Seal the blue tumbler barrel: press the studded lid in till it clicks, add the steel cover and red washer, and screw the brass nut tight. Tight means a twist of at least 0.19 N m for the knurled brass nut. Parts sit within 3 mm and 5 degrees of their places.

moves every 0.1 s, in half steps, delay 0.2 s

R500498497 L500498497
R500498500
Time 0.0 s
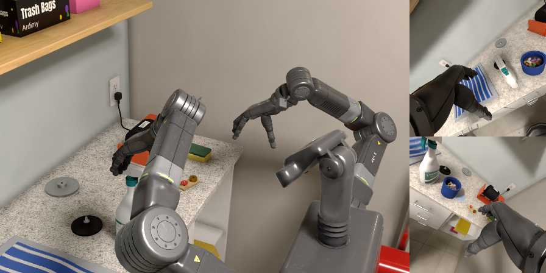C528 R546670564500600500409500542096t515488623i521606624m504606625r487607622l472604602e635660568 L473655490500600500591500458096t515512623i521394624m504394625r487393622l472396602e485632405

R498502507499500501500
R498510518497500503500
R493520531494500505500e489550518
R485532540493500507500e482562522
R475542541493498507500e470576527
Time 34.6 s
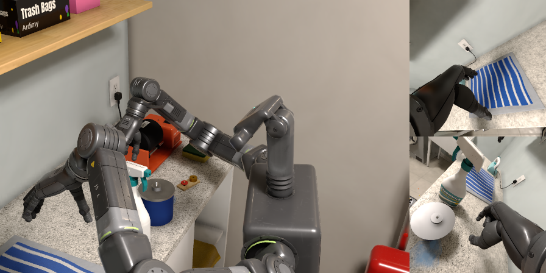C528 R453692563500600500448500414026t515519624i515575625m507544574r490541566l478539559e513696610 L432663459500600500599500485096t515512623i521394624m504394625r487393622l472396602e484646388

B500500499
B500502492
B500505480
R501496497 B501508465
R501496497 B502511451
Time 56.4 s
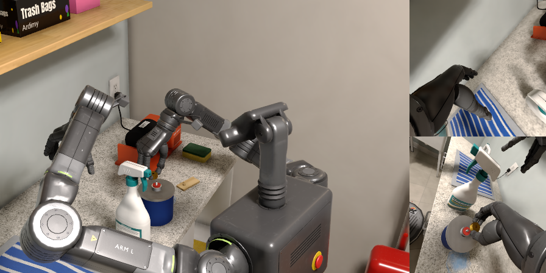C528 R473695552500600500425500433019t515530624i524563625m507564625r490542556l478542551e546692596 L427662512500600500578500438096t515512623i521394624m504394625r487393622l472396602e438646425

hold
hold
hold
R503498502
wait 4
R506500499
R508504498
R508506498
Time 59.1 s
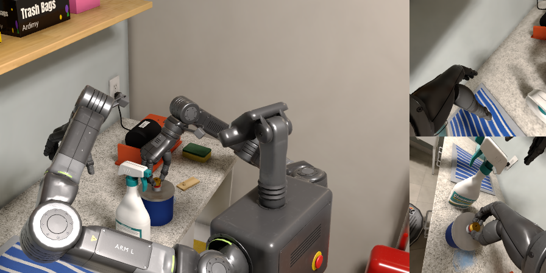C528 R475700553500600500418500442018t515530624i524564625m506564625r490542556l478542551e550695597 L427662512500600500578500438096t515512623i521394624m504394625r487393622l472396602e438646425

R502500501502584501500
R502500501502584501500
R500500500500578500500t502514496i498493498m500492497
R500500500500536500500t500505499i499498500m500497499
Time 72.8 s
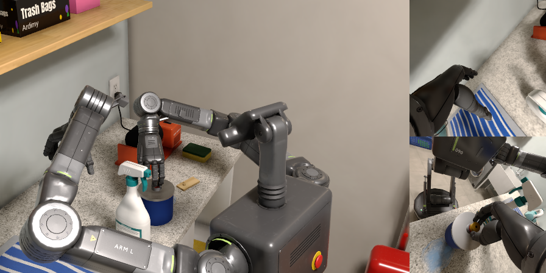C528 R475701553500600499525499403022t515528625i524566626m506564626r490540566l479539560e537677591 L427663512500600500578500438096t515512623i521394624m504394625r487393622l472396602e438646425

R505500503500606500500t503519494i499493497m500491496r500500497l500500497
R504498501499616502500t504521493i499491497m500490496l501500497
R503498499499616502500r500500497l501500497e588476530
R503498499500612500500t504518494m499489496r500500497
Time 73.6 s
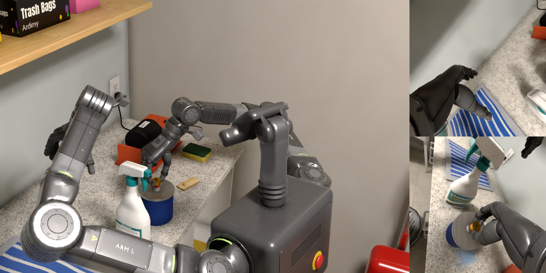C528 R475701553501600500411501454018t515531624i524564625m505563625r491540561l479539555e561671601 L428662512500600500578500438096t515512623i521394624m504394625r487393622l472396602e438646425

R501496498500604500500t502517495m500492497
R500496500499564502500t501508498i499496499m500496499r499500500
R500496500499508502500t499500500i500501500m500501500r500499501l500499501
R502498501500456500500t500499500m500501500
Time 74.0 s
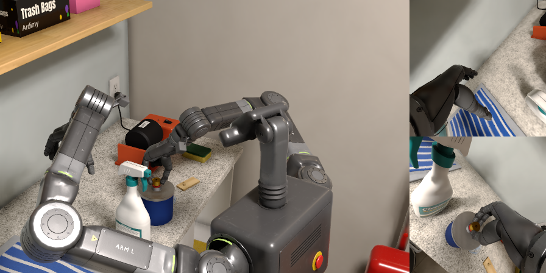C528 R475701553501600500402500522018t515530624i524564625m505563625r491541558l479540552e561661599 L427662512500600500578500438096t515512623i521394624m504394625r487393622l472396602e438646425

R503498499500422500500t500499500i500502500m500502500
R503498499500404500500t500499500i500502500m500502500
R501498498500400500500t500497500i500504500m500504500
R501498498499398502500m500504500e474558502
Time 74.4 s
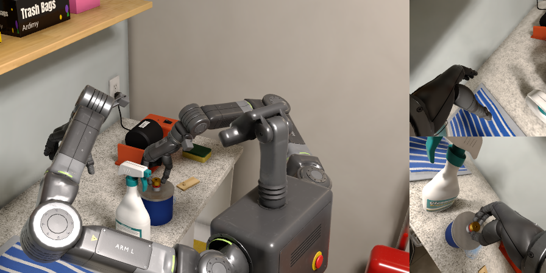C528 R475701553501600500401501488023t515528625i524567625m505565626r491540559l479539553e563664600 L427662512500600500578500438096t515512623i521394624m504394625r487393622l472396602e438646425

R501498498499394502500i500501500r500500501l500500501
R502500501500390500500t500498500r500500503l500500503
R503498499500386500500m501500500
R501498498500384500500i499500500r500500502l501500503e411506465
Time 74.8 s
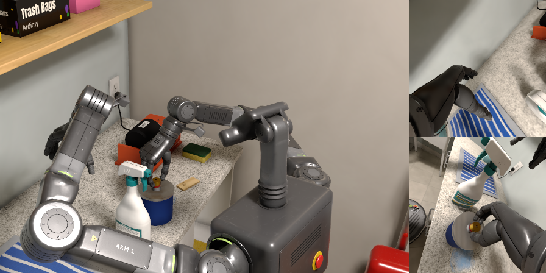C528 R475701553500600500434500425029t515526625i524570625m505570626r491539559l478539554e559675601 L428662512500600500578500438096t515512623i521394624m504394625r487393622l472396602e438646425

R501498498499382502500r500500502l500501503
R501498498502392501500l500500502e412488451
R502498497502428501500r500500502l500500502
R503496499
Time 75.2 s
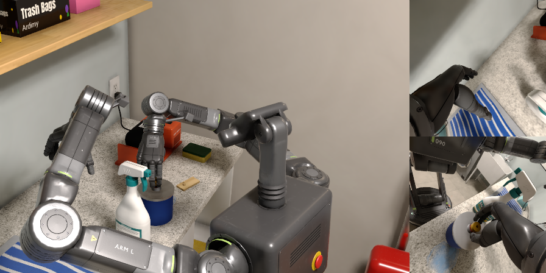C528 R475701553500600499509499400030t514524625i524569625m506569626r491539563l479539558e542678594 L427663512500600500578500438096t515512623i521394624m504394625r487393622l472396602e438647425

Rr499500502
R503498502500500500500
Rr500501501
Rr500501501
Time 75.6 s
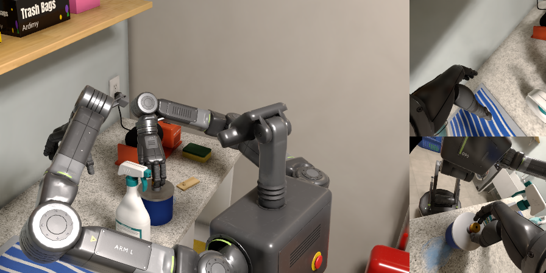C528 R475701553500600500531500405030t514524625i523569625m506569626r490539565l479539559e535676590 L427662512500600500578500438096t515512623i521394624m504394625r487393622l472396602e438647425

R503498499
Rt501506500i500496500m500494500
hold
R503498499500510500500i500495500m500494500
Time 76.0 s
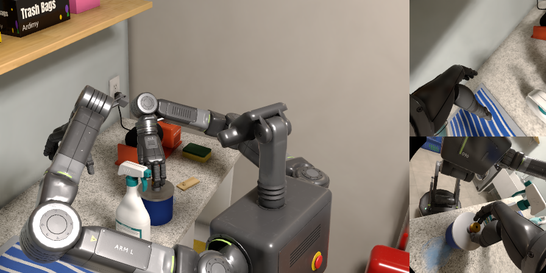C528 R475701553500600499531500405030t514524625i523569625m506569626r490540566l479539559e535677590 L427662512500600500578500438096t515512623i521394624m504394625r487393622l472396602e438647425

R502498501500526500500t500500499i500495500m500499499
R502498501502554501500i500495500
R503498499502584501500t500504499i500499500m500496499e568498538
R504498501500608500500t501512498i499496499m500492498r500500498l500500499
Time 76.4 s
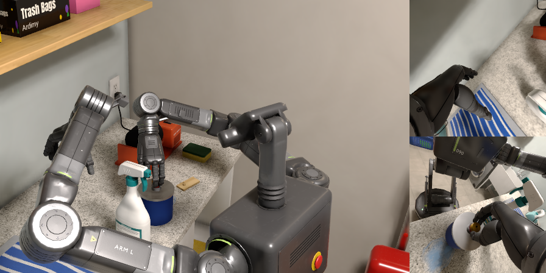C528 R475701553500600500519500402022t515528624i524564626m506565626r490540566l479539559e536677591 L427662512500600500578500438096t515512623i521394624m504394625r487393622l472396602e438647425

R503498502499614502500t502519495i499493497m499490496r500500497l501500497
R502500501499614502500t503521493i498491496m499488495e588476530
R502498501499610502500t503519494i498490497r500500497l501501497
R503498499499606502500r500500497
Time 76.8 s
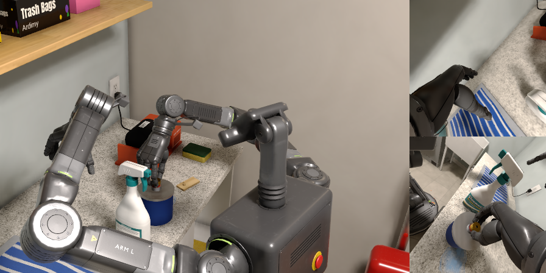C528 R475701553500600501448501415019t515530624i524564625m506564626r490540564l479539557e552676599 L428662512500600500578500438096t515512623i521394624m504394625r487393622l472396602e438646425

R501498498500602500500t501518494l500500498
R500498500500602500500r500500497l500500498
R502498501500604500500
R502498501500602500500t501516495i499491497m500491497l500500498e468448479
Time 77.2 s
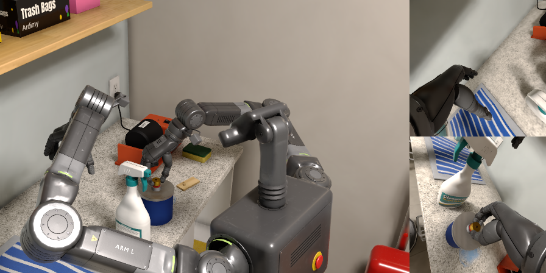C528 R475701553500600500407501464019t516531624i524564625m506564625r490540561l479540555e563668601 L428662512500600500578500438096t515512623i521394624m504394625r487393622l472396602e438647425

R500498500501560503500t500507499i499496499m500496499r500500501l501500500
R501498498501502503500t500499500i500501500m500501500l500500501
R503500499500450500500i500502500
R504498501498418499500t500499500i500502500m500502500
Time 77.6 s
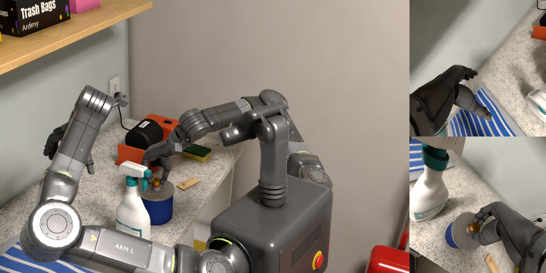C528 R475701553500600501403499524020t515529625i524564625m506564626r490540559l479540553e560659598 L427662512500600500578500438096t515512623i521394624m504394625r487393622l472396602e438646425

R502498501498402499500t500498500i500502500m500502500
R501496498500400500500t500496500i500504500m500504500
R501498498501398503500t500497500e467568502
R501498498499392502500r500500502l500500502
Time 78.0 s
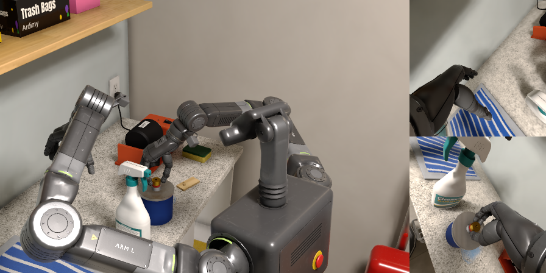C528 R475701553501600500405501468025t516527624i524567626m506567626r490540560l478540554e564667601 L428663512500600500578500438096t515512623i521394624m504394625r487393622l472396602e438646425

R502500501500386500500l500499504
R501496498500382500500t499499500r500500502
R502498497500384500500t499505500i500495500m501495500r500500504l501499503
R502498497500384500500i500494500m501494500e405498451
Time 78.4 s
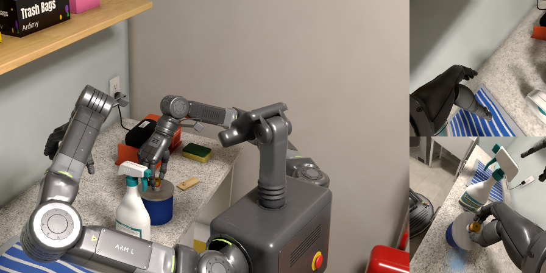C528 R475701554500600500454500411030t516525624i524570626m506570626r490540562l478539557e554678600 L427662512500600500578500438096t515512623i521394624m504394625r487393622l472396602e438647425

R503498499502402501500t500505500i500494500m500494500e426478456
R503498499502458501500t500500499i500494500m500494500e473472482
R503498499502520501500t500500499i500494499m500499499
R504500501502572501500t500503499i500498499m500498499
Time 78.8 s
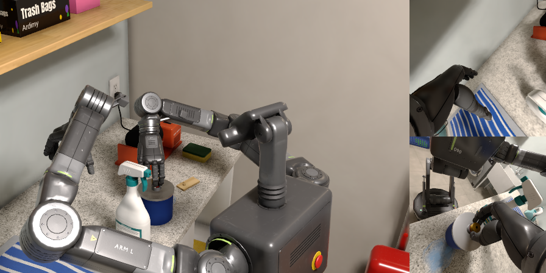C528 R475701553500600499524499403022t515527625i524564626m506564626r490540565l479539559e537678591 L427662512500600500578500438096t515512623i521394624m504394625r487393622l472396602e438646425

R503498502502602501500t501513498i499497499m500495498r500500499l500501499
R503498502500614500500t502520495i498494498m499491496r500500497l500500498
R502498501500616500500t502522493i498491497m499488495l501500497
R502498501500614500500t502520494i498490497m499487495r500500497l501500497
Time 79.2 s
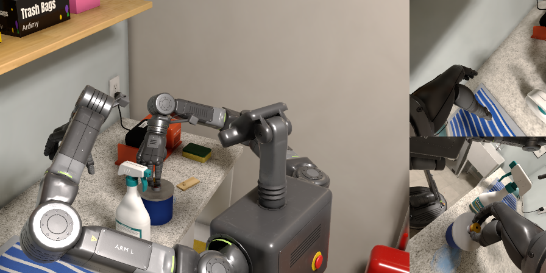C528 R475701553500600501482501402021t515528624i524562625m507564626r490540565l479539559e546677596 L428662512500600500578500438096t515512623i521394624m504394625r487393622l472396602e438646425

R500498500501610503500t502519494r500500497e563460513
R502498501501604503500r500500497l500500498
R502498501501602503500r500500497l500500498
R502498501500602500500
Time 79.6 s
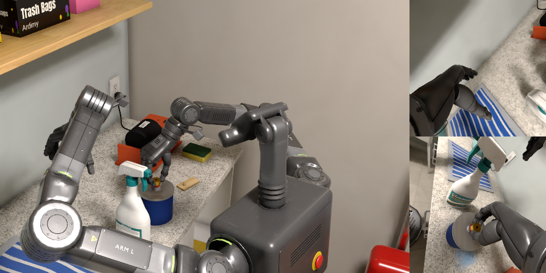C528 R475701553501600500418501443018t516530624i524562625m506564626r491540561l479539556e561672601 L427662512500600500578500438096t515512623i521394624m504394625r487393622l472396602e438646425

R502498501500604500500t501519494r500501498l500501498
R503498499500574500500t500510498i499495499m500494498r500500499l500500499
R503498499502520501500t500501500i500500501m500500501r500500501l500500501
R503498499500464500500t500499500i500501500m500501500e517508507
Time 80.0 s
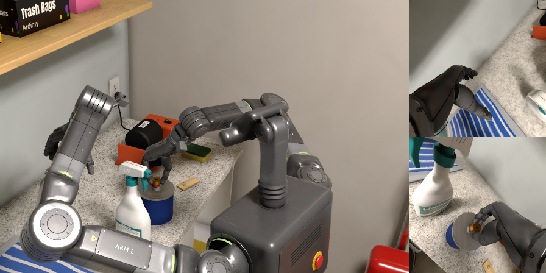C528 R475701553500600500402500520018t516530624i524562625m506564626r491540558l479540553e561663599 L427663512500600500578500438096t515512623i521394624m504394625r487393622l472396602e438646425

R503500499498426499500t500499499i500502499m500502499
R504498501498406499500t500498499i500502499m500502499
R503498499499400502500t500498500i500503500m500503500
R500496500499398502500t500496500i500506500m500505500r500500502l500500502e478562504
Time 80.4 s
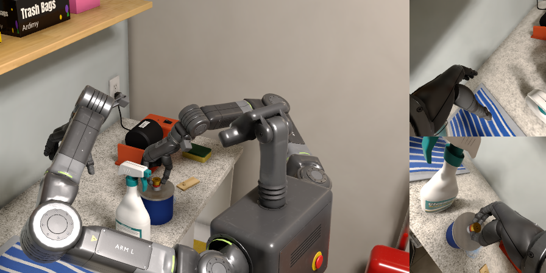C528 R475701553501600500400501491023t516527624i524564625m506566626r491540560l479539554e562664600 L428662512500600500578500438096t515512623i521394624m504394625r487393622l472396602e438646425

R500498500500394500500t499498500m500503499
R501500498500388500500i500503500
R501498498501384503500r500500502l500500502
R501498498499382502500e415508465
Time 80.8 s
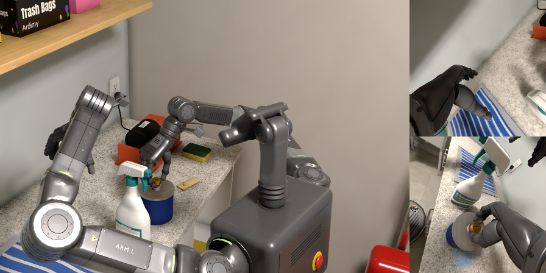C528 R475701553501600500432501427031t515524624i524570625m506570625r491540561l479539556e559675601 L428662512500600500578500438096t515512623i521394624m504394625r487393622l472396602e438647425

R501498498500384500500m500499500r499500502l500500502
R501498498502388501500r499500502l500500502e411488450
R504498498502424501500
R503498499500468500500r500500502
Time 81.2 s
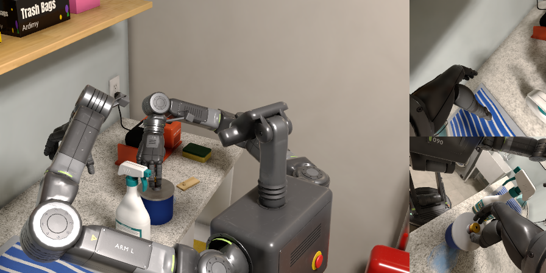C528 R475701553500600499507499400031t515524624i524570625m506570625r490540564l478539558e542678594 L427662512500600500578500438096t515512623i521394624m504394625r487393622l472396602e438646425

Rl501500501
hold
Rt500500501
hold
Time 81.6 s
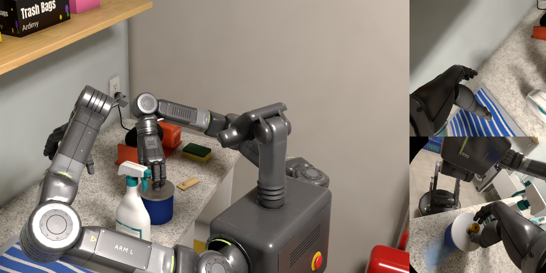C528 R475701553500600499531499405031t515524624i524570625m506569625r490540566l479539560e535677590 L427662512500600500578500438096t515512623i521394624m504394625r487393622l472396602e438647425

hold
R503498502t500505500i500494500m500496500
R504498505502504501500t500507499
R502498504502518501500t500504499i500494500m500495500
R502496501500538500500t501500500i500494500m500495500
R503498499500568500500i499499500m500495500e555502532
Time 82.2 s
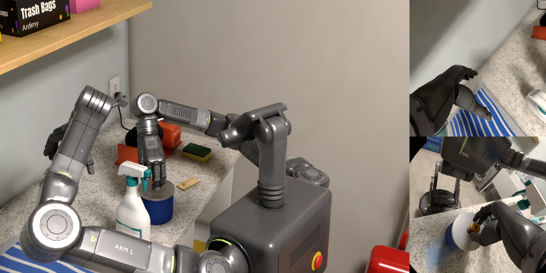C528 R475701554500600500530500405025t514527625i524565626m506566625r490540566l479539560e535677590 L427662512500600500578500438096t515512623i521394624m504394625r487393622l472396602e438647425

R503498502500598500500t501508498i499496499m500499499l500500499
R503498502500612500500t501516496i498493497m500496497r500500497l500500497
R503498502499614502500t502521493i498489496m500492495e592486535
R502498501501612503500t503518494m500491496r500500497l501500497
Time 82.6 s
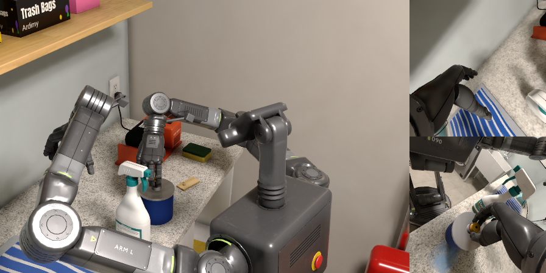C528 R475701554500600500496500400022t515526625i524564626m506563626r490540566l479539560e545677596 L427662512500600500578500438096t515512623i521394624m504394625r487393622l472396602e438646425

R503496499501610503500t503518494i498488496m500490496r500500497l501501498
R501496498499606502500l501501498
R501496498500602500500r500500497l500500498e521450497
R501496498500602500500
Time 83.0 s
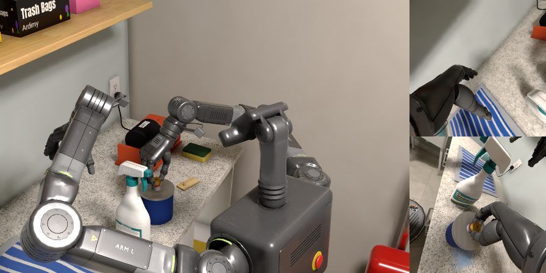C528 R475701554500600501420501441019t514530624i524563625m506564624r490540562l479540556e561673601 L428662512500600500578500438096t515512623i521394624m504394625r487393622l472396602e438646425

R501496498500604500500m499491497r500501497l500500498
R501496498499584502500t502511497i499493498m500494498r500500499
R501496498501532503500t500502500i500499500m500499500r500500501l500500501
R503496499500476500500t500499500i500501500m500501500
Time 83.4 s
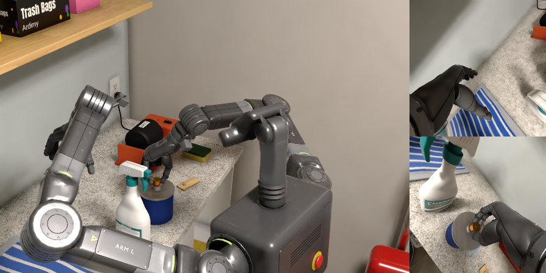C528 R475701554501600500400501499019t515530624i524563625m506563624r490540560l479540554e562663600 L427662512500600500578500438096t515512623i521394624m504394625r487393622l472396602e438646425

R503498499500432500500t500499500i500502500m500502500e529528514
R502498501500408500500t500499500i500502500m500502500
R502498501500400500500t500498500i500503500m500503500
R501498498500398500500t500497500i500503500m500503500e482558505
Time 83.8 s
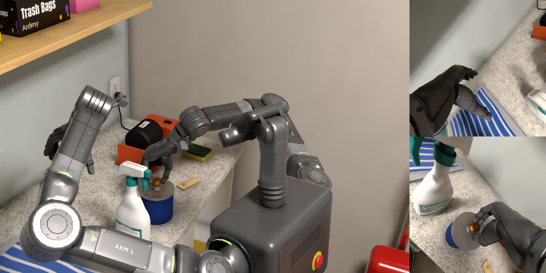C528 R475701554500600500400500503022t515528624i524565626m506565625r490540560l478540555e563664600 L427663512500600500578500438096t515512623i521394624m504394625r487393622l472396602e438646425

R501498498500396500500t500498500i500504500r500500501l501500501
R501500498500388500500i500502500r500500502l500500502
R503500499500384500500t501499500l500500503
R503498499499384502500t501501500i499498500m500499500r500501505l500499504e413514468
